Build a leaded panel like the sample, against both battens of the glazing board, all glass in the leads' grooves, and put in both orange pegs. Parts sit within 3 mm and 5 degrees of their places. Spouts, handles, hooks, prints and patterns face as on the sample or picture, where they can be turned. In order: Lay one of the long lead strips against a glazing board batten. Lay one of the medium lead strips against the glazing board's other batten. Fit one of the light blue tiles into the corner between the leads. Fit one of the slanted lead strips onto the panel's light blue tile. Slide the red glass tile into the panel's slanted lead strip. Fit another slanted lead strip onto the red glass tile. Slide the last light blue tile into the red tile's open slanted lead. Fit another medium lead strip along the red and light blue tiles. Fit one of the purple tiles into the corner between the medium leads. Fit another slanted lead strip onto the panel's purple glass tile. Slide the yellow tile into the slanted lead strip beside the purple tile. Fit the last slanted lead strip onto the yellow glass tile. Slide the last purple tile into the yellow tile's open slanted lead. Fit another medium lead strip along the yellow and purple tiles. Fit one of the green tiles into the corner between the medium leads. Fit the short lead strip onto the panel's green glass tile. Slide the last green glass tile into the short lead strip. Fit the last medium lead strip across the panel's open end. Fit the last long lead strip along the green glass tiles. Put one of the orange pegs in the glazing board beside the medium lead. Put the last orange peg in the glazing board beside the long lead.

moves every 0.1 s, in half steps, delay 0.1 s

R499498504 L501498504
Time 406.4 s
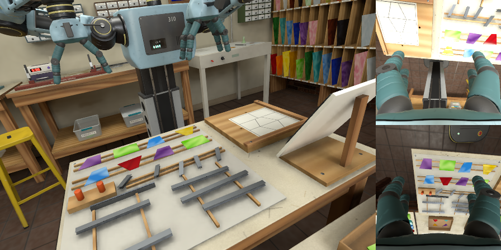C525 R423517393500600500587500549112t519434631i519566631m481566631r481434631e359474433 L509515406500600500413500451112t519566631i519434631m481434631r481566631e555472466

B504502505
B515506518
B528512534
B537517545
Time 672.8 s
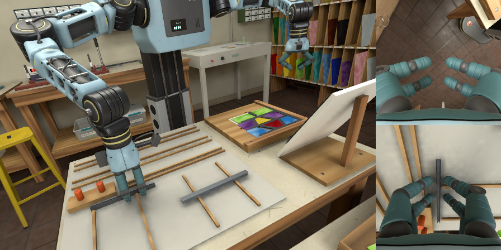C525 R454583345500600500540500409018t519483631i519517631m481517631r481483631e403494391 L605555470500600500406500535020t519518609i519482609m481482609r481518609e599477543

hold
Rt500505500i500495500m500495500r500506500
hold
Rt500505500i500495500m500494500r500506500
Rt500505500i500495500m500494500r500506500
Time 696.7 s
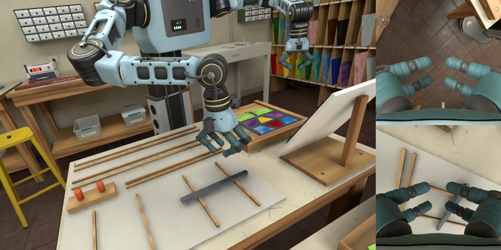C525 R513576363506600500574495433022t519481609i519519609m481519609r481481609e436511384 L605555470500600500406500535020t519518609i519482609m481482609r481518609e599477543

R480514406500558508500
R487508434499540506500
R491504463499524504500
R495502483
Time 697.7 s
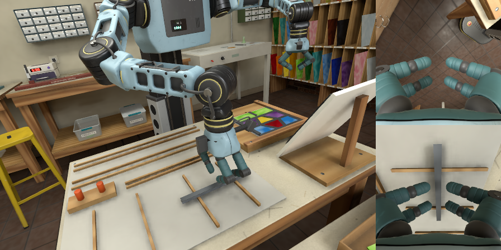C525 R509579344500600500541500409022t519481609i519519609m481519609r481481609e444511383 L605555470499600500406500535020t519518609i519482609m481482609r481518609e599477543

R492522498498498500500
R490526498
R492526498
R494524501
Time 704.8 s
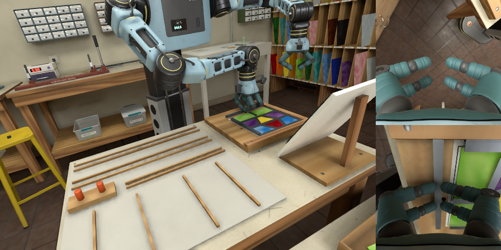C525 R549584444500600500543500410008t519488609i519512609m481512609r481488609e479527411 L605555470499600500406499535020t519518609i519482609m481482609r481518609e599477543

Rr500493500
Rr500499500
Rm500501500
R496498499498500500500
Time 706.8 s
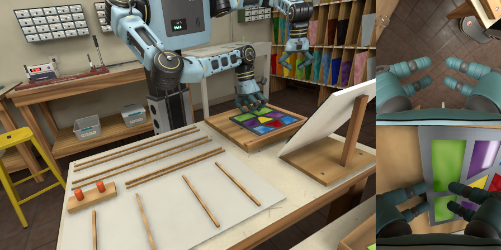C525 R550582434510597480541478411028t519477609i519522609m481522609r481477609e478526407 L605555471499600500406500535020t519518609i519482609m481482609r481518609e599477543

R489486516
R491480514
hold
hold
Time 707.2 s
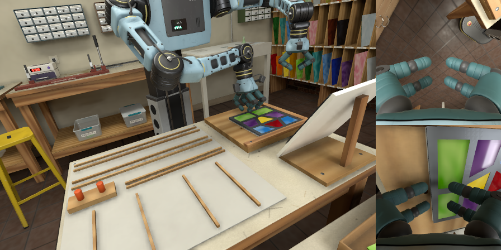C525 R549581436510597480541478411028t519478609i519522609m481522609r481478609e478526408 L605555470499600500406499535020t519518609i519482609m481482609r481518609e599477543

R498496502
hold
hold
R493486496t500501500i500499500m500499500r500501500e502490490
R484474491502500500500t500502499i500497499m500498499r500503499
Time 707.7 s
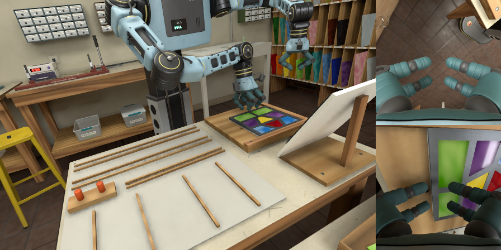C525 R549580436510597480541478411028t519478609i519522609m481522609r481478609e478526408 L605555470499600500406499535020t519518609i519482609m481482609r481518609e599477543

R459472471t500500501i500499500m500500501r500500501
R433478450504500503500t500501500m500499500r500500501
R401486427504500503500r500499500
R380490410505500503500
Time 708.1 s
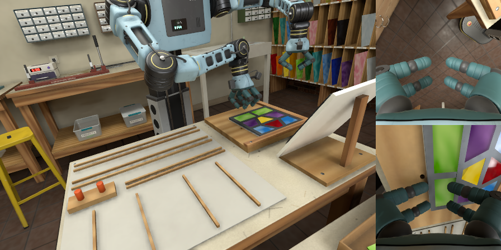C525 R542576432509598481541479411026t519479609i519520609m481521609r481479609e474525403 L605555471499600500406499535020t519518609i519482609m481482609r481518609e599477543

R365492401505500503500e358476426
R360492396505500505500e346462432
R356490395505500505500e342448443
R356490395505500505500
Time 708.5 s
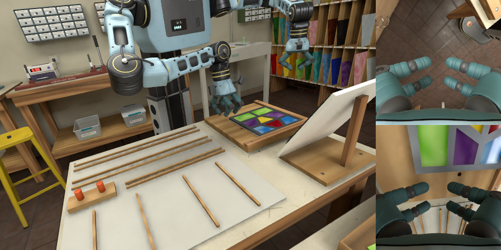C525 R522575416508598484541482411025t519479609i519521609m481521609r481479609e452522391 L605555470499600500406499535020t519518609i519482609m481482609r481518609e599477543

R356492393505500505500
R356492393507500506500
R356494393
R356494393505502503500
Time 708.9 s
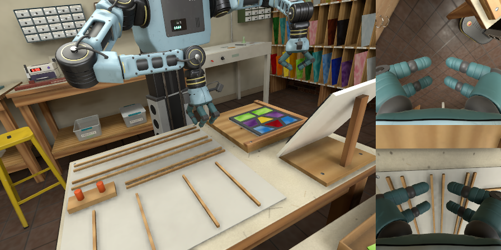C525 R499574399506599488542486410025t519479609i519521609m481521609r481479609e426512386 L605555470499600500406499535020t519518609i519482609m481482609r481518609e599477543

R356496395505502505500
R358498396505500505500
R358498396505500505500
R358500396505500503500
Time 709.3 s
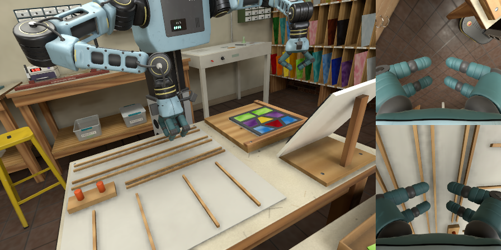C525 R477573383504600491542490410025t519479609i519521609m481521609r481479609e404496390 L605555470499600500406499535020t519518609i519482609m481482609r481518609e599477543

R358500394505500503500
R358502394505500503500
R358504394505500503500
R358504394
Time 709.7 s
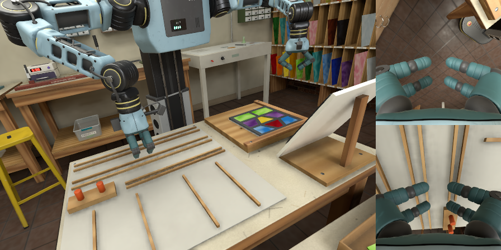C525 R454574366503600495542494409025t519479609i519521609m481521609r481479609e393482397 L605555470499600500406500535020t519518609i519482609m481482609r481518609e599477543

R358504396503502505500
R362504398503500505500
R376502409503500505500
R392502421504500503500
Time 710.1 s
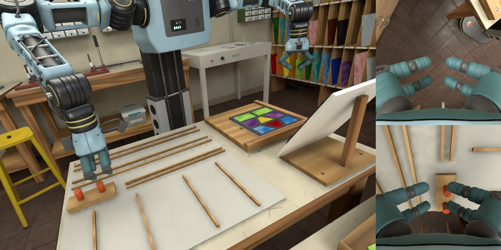C525 R432575350501600498542498409025t519479609i519521609m481521609r481479609e391477400 L605555470500600500406500535020t519518609i519482609m481482609r481518609e599477543

R418502440
R443502460502500502500
R468500477
R484500491
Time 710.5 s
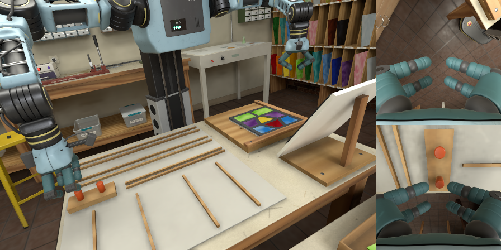C525 R419575340501600500542500409025t519479609i519521609m481521609r481479609e392479399 L605555470500600500406500535020t519518609i519482609m481482609r481518609e599477543

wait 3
R500498502
hold
hold
R501496504
hold
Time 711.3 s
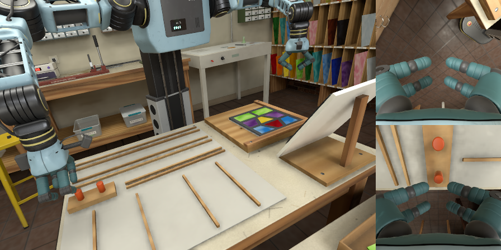C525 R418575339500600500542500409025t519479609i519521609m481521609r481479609e392479399 L605555470500600500406500535020t519518609i519482609m481482609r481518609e599477543

hold
hold
hold
R500508500
R500516500
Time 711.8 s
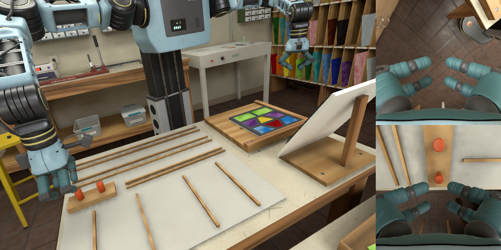C525 R418575339500600500542500409025t519479609i519521609m481521609r481479609e392479399 L605555470500600500406500535020t519518609i519482609m481482609r481518609e599477543

R502524500
R502530502
R500530502
R500526502
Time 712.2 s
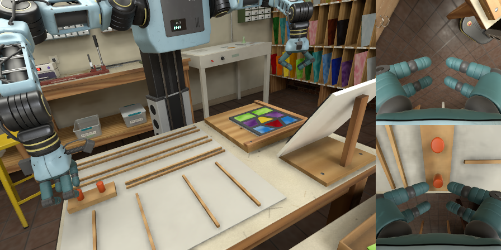C525 R418579339500600500542500409025t519479609i519521609m481521609r481479609e393481398 L605555470500600500406500535020t519518609i519482609m481482609r481518609e599477543

hold
hold
hold
hold
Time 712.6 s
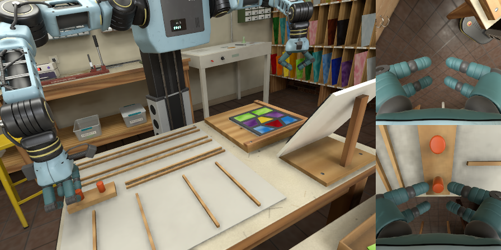C525 R418582339500600500542500409025t519479609i519521609m481521609r481479609e394483397 L605555470500600500406500535020t519518609i519482609m481482609r481518609e599477543

Rt500505500i500495500m500495500r500505500
hold
Rt500505500i500495500
Rt500505500i500495500m500495500r500505500
Rt500505500i500495500m500495500r500505500
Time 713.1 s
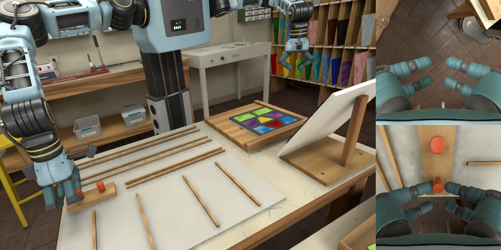C525 R418582339500600500542500409015t519484609i519516609m481516609r481483609e394483397 L605555470500600500406500535020t519518609i519482609m481482609r481518609e599477543

Rt500501500i500499500
Rt500499500i500501500m500495501r500505501
R500500502m500495500r500505500
Rm500495500r500505500
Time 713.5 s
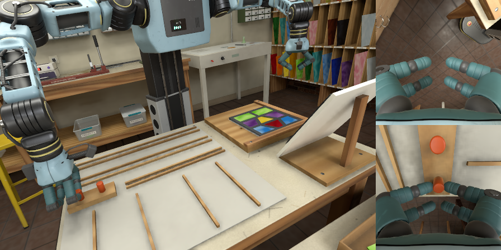C525 R418582339500600500542500409014t519485609i519516610m481511609r481488609e394483397 L605555470500600500406500535020t519518609i519482609m481482609r481518609e599477543

Rm500495500r500505500
Rm500495500r500505500
Rt500503498i500495497m500496497r500504497
Rt500510493i500485489m500489489r500511489
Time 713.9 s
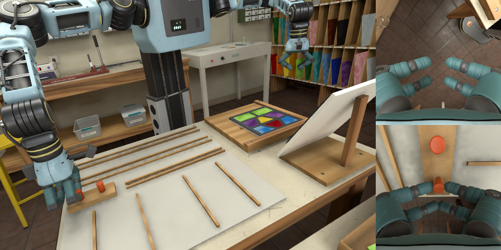C525 R418582339500600500542500409015t519485609i519516609m481506610r481493610e394483397 L605555470500600500406500535020t519518609i519482609m481482609r481518609e599477543

Rt500514488i500479481m500482480r500518480
Rt500514487i500479480m500481479r500519479
Rt500514488i500479481m500482481r500518481
Rt500514490r500518482
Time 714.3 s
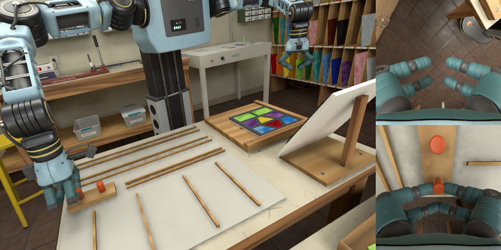C525 R418582339500600500542500409009t519488606i519513607m481504607r481495606e394483397 L605555470500600500406500535020t519518609i519482609m481482609r481518609e599477543

hold
hold
R500484502
R501468506
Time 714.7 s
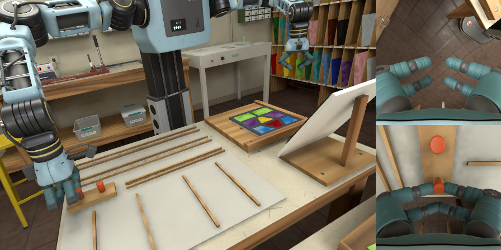C525 R418582339500600500542500409009t519488607i519513608m481504607r481495606e394483397 L605555470500600500406500535020t519518609i519482609m481482609r481518609e599477543

R503454525
R510452551
R534458584e470450537
R562468608
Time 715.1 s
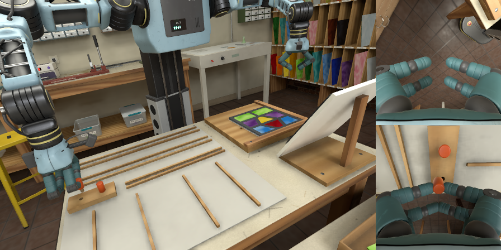C525 R419576343500600499542500409009t519488607i519513608m481504607r481495606e391478399 L605555470500600500406500535020t519518609i519482609m481482609r481518609e599477543

R600480612
R629490606
R648496595
R657498589
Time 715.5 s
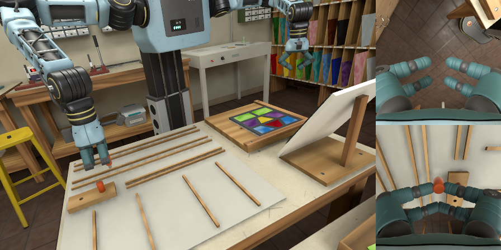C525 R435573360499600499542499409009t519488607i519513608m481504607r481495606e389473403 L605555470500600500406500535020t519518609i519482609m481482609r481518609e599477543

R658498585
R658498585
R658500585
R659502583
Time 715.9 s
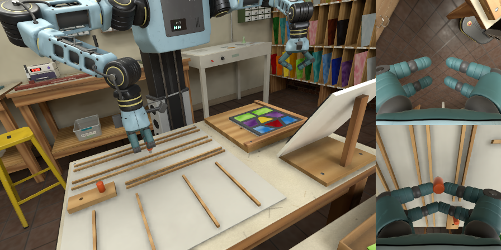C525 R460573373499600500542500409009t519488607i519513608m481504607r481495606e394483396 L605555470500600500406500535020t519518609i519482609m481482609r481518609e599477543

R661502582e605600448
R661504580
R661506580
R661508580
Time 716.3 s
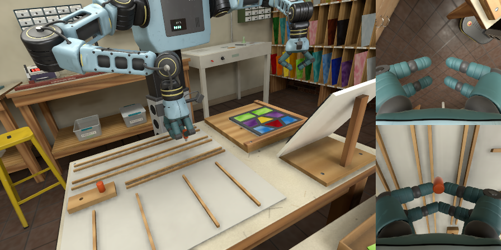C525 R486574385499600500541500409009t519488607i519513608m481504607r481495606e409499388 L605555470500600500406500535020t519518609i519482609m481482609r481518609e599477543

R661506580
R657506579e659564500
R643506572e647546510
R624506562
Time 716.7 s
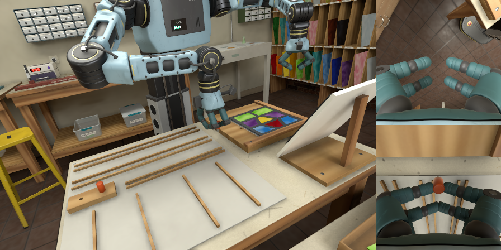C525 R512575397499600500541500409008t519488607i519513608m481504607r481495606e434512385 L605555470500600500406500535020t519518609i519482609m481482609r481518609e599477543

R592504549
R564502536
R537502520
hold
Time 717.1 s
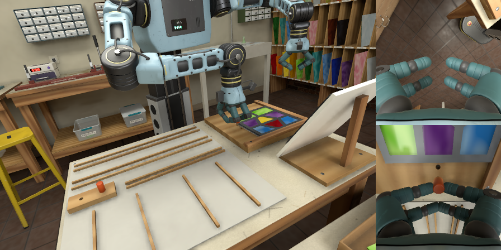C525 R527576405499600500541500409008t519488607i519513608m481504607r481495606e452517388 L605555470499600500406500535020t519518609i519482609m481482609r481518609e599477543

hold
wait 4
R496500501
R494500499
hold
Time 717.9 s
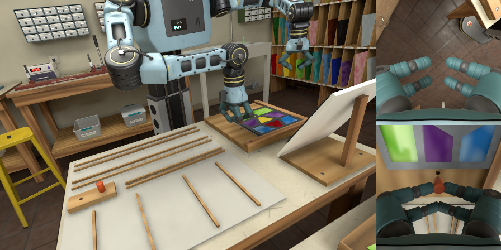C525 R529576405500600500542500409008t519488607i519513608m481504607r481495606e454517388 L605555470499600500406499535020t519518609i519482609m481482609r481518609e599477543

R496500499
hold
Rt500513491i500479480
hold
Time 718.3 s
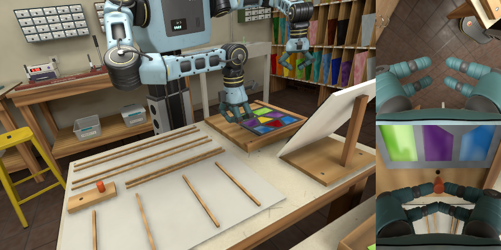C525 R528576405500600500542500409008t519488607i519513608m481504607r481495606e454517388 L605555470499600500406499535020t519518609i519482609m481482609r481518609e599477543

hold
R504506503
R507512506
R509516506500498498500
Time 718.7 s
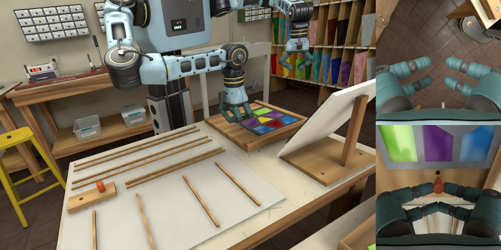C525 R529577405500600500542500409009t519488607i519512607m481504607r481495606e454517388 L605555470499600500406499535020t519518609i519482609m481482609r481518609e599477543

R507516506
R502514502
R498512502
R498510502
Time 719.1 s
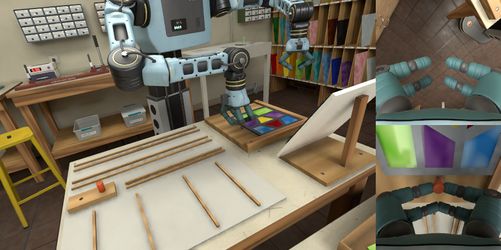C525 R530579406500600500542500409009t519488607i519512607m481504607r481495606e455518389 L605555470499600500406499535020t519518609i519482609m481482609r481518609e599477543

R498510502
R498512500
R498514500
hold
